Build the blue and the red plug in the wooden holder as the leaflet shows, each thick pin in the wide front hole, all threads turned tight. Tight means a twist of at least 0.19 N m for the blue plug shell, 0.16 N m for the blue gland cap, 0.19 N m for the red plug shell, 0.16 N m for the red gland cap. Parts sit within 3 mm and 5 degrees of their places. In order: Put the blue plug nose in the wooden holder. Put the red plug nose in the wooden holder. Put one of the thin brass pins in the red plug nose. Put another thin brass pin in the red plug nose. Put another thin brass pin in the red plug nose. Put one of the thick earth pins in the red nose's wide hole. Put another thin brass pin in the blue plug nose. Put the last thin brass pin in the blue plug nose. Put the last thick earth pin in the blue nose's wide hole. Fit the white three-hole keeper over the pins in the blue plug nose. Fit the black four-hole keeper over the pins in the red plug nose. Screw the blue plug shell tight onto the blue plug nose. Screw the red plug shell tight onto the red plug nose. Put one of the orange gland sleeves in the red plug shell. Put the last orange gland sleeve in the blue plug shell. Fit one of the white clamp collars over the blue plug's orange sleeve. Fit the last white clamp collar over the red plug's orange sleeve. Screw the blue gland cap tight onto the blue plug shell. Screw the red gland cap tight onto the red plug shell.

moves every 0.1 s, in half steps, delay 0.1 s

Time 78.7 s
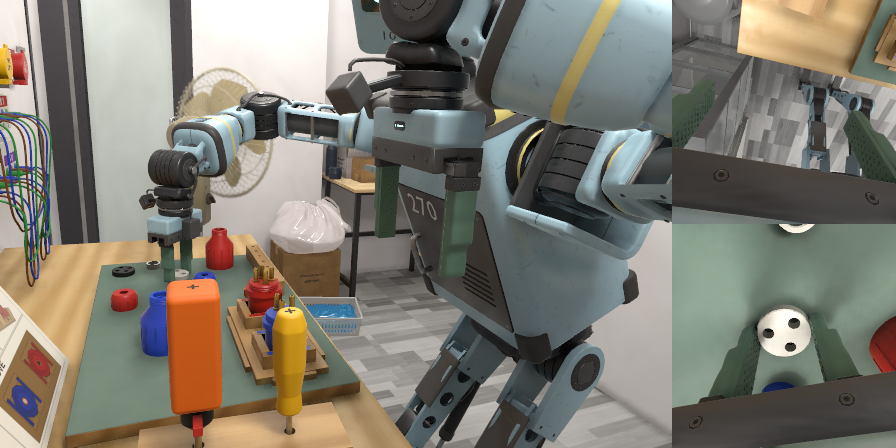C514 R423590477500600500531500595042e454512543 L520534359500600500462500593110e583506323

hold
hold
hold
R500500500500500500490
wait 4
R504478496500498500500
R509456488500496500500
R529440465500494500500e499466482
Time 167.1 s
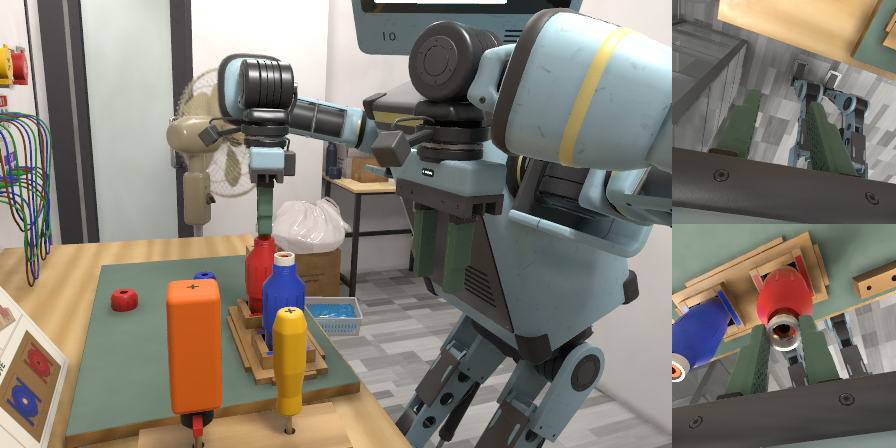C514 R473552433499600500479500598027e453506506 L529545370500600500454500589039e587510323

R500512500
hold
hold
R500500500500500500513
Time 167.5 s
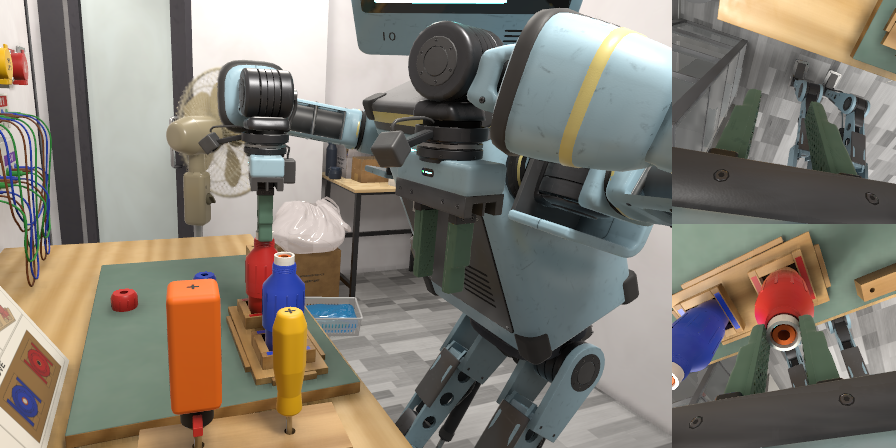C514 R473554433499600500480500598027e453507506 L529545370500600500454500589039e587510323

hold
hold
hold
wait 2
R496476504500500500520e502482504 L500480498
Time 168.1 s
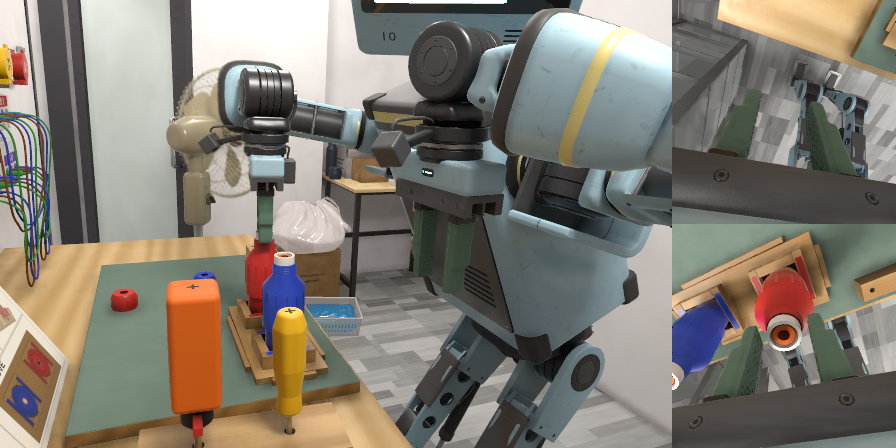C514 R473554433499600500480500598040e453507506 L529545370500600500454500589039e587510323

R489456512e503470514 L496454496500502500500
R460464540 L488424489
R429488567 L475410475500502500500
R415524582 L452440448500504500500e474482503
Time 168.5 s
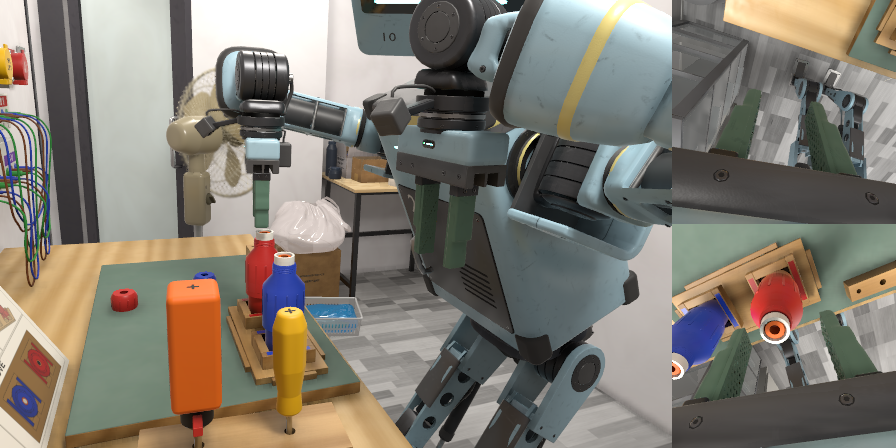C514 R469547437499600500479500598060e453504511 L528535368500600500455499589039e584507323

R417556581 L433484425e476496501
R423574575 L428520415498504498500e476508499
R429584569 L435538419e478512499
R437596563 L449534438
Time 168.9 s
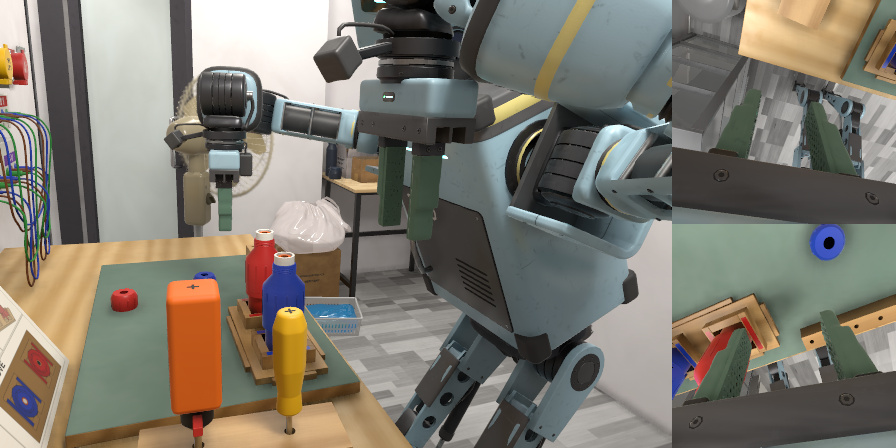C514 R449560456500600500479500598060e452514535 L513530352500600501458500591039e577506323

R448592552 L464518459
R469578533 L481510479
R487556515
R496530504
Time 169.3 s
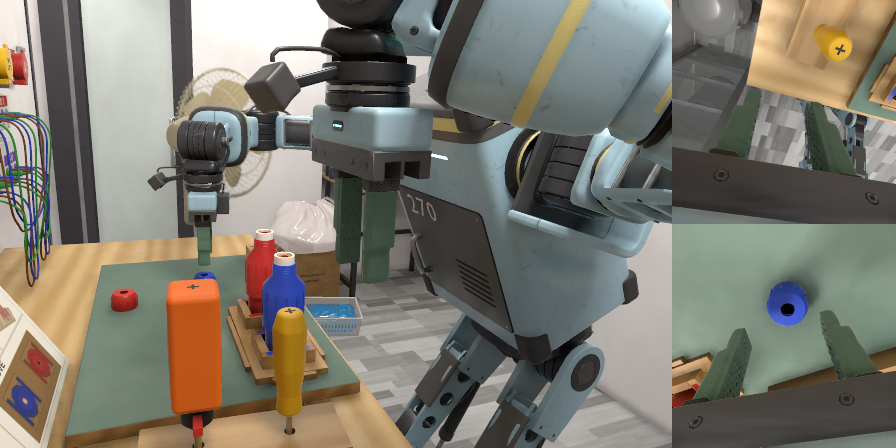C514 R440577466500600500480500598060e453521541 L507533345500600500458500591039e575507323

hold
hold
R500518500
R500538500
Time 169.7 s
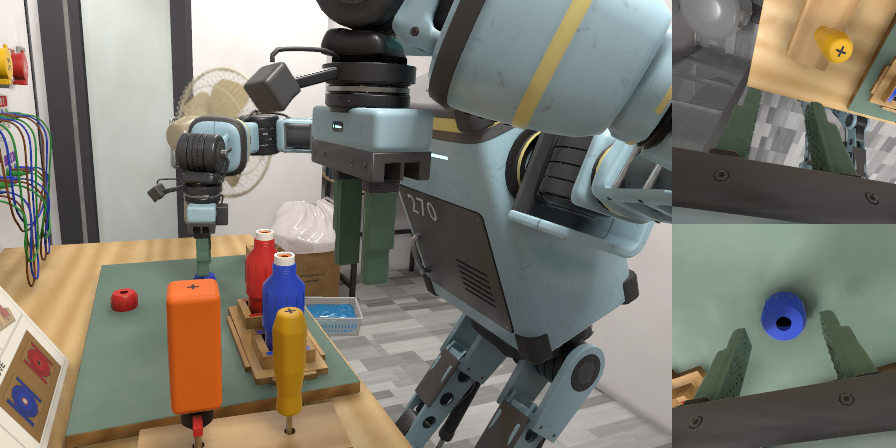C514 R439581466499600500480500598060e453524542 L507533345500600500458500591039e575507323

R500544498
R500536498
R500520500 L500500498
R500506500
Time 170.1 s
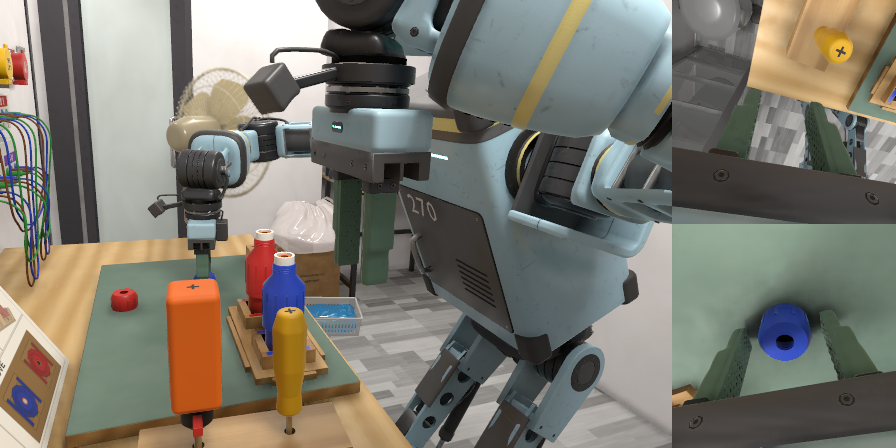C514 R440590466500600500479500598060e453527541 L507533345500600500458500591039e575507323

R500500500
R500500502500500500478
hold
hold
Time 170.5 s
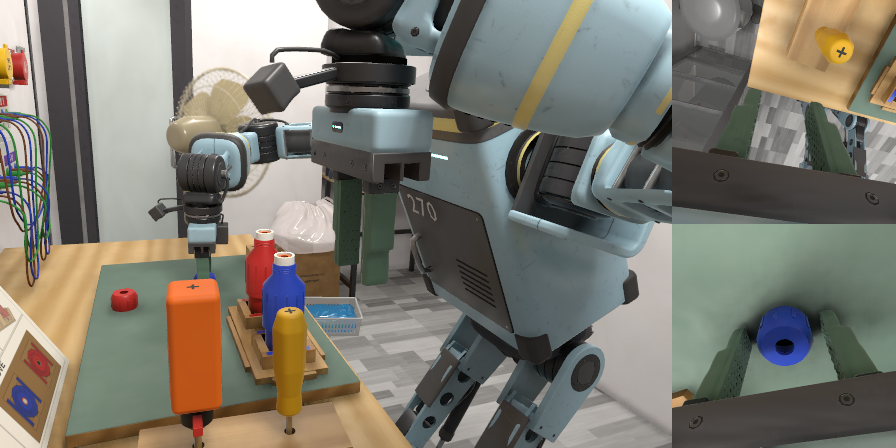C514 R439590466500600500480500598048e453527541 L507533344500600500458500591039e575507323

hold
hold
R500500500500500500495
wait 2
R500480498500496500500
R502454496500490500500e498472498
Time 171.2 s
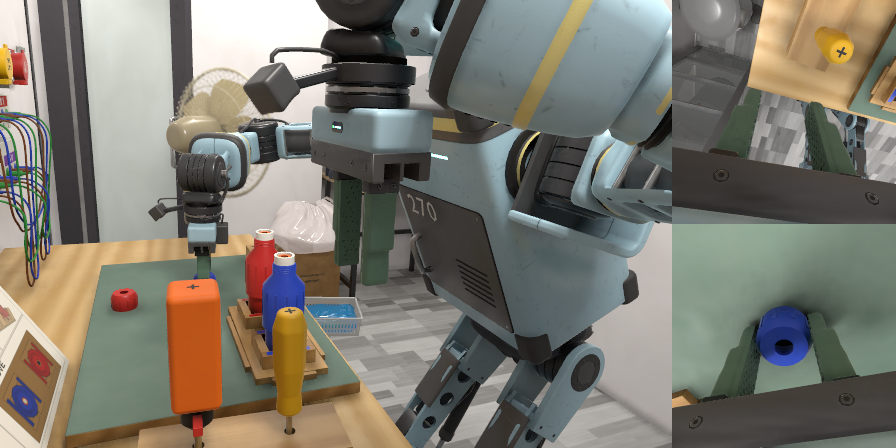C514 R439588466500600500478500598041e453527541 L507533344500600500458500591039e575507323

R508424490500476500500e496458494
R513404481500464500500e495452486
R525396467500456500500
R534396451500450500500
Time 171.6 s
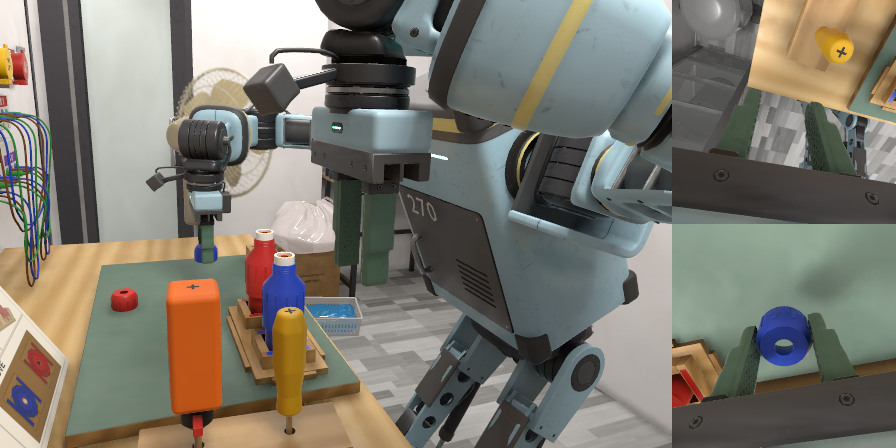C514 R441571463499600499459500591041e453520540 L507533344500600500458500591039e575507323

R547412436502448500500
R555424426502450500500 L500500500
R561438417500450500500
R564452411500450500500
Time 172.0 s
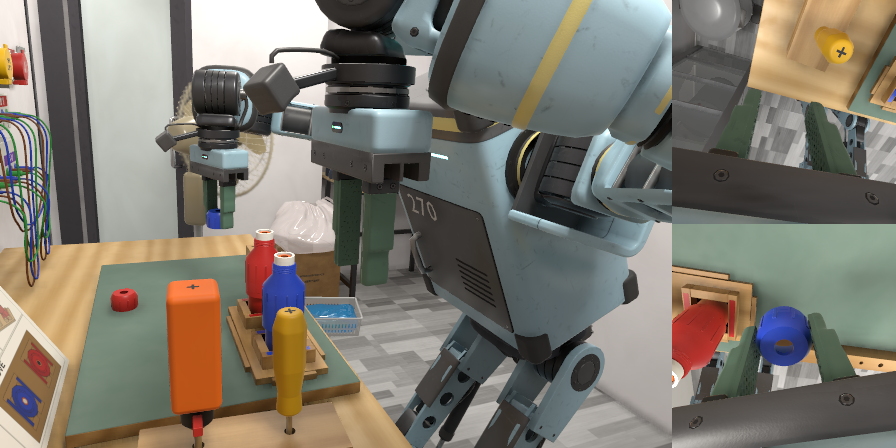C514 R452553448499600500428499569041e451510526 L507533344500600500458500591039e575507323

R568464407500448500500e512472401
R570474405500448500500e520476397
R572484403498450500500e526486395
R572496403498450498500e532494397
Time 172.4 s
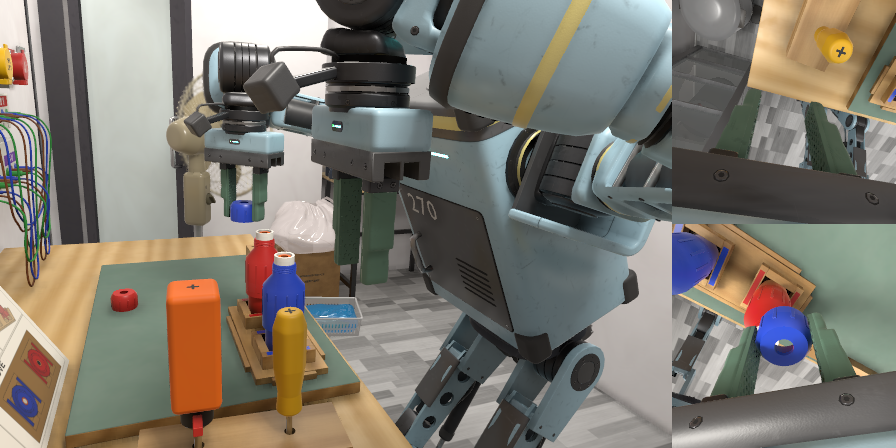C514 R468545428499600501406499535041e454504505 L507533344500600500458500591039e575507323

R568506407500454498500
R561510417500460500500
R546518440498472500500
R527520465498486500500
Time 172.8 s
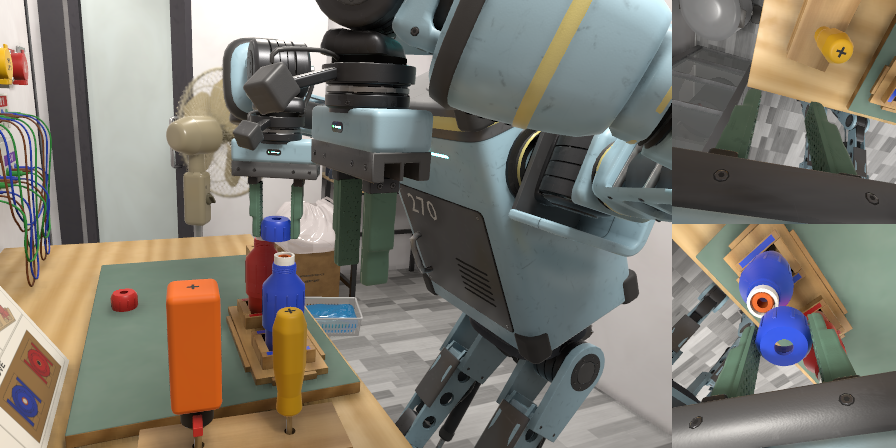C514 R483547407500600501400500501041e463504480 L507533344500600500458500591039e575507323

R511514484498494500500
hold
hold
hold
hold
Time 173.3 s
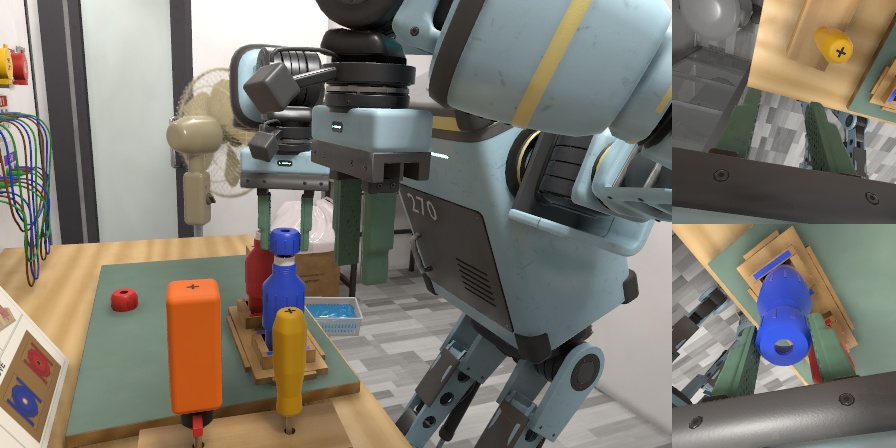C514 R484549405500600500400500499041e464505478 L507533344500600500458500591039e575507323

R500506500
R500512500
R500518500
R498522500
R500522500
